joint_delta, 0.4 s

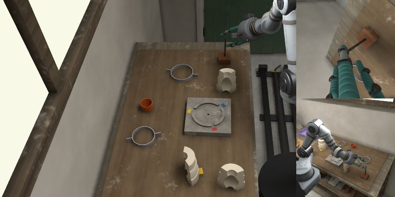R joints -37 113 25 128 115 32 -97, 415 -339 181, 53 -52 -67, -77 4 -64, 52. Torso joints 798. Base. Camera 493 1037 1290, 18 -65 -74, -98 -13 -12

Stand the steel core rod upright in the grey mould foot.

R482504581461576524415500
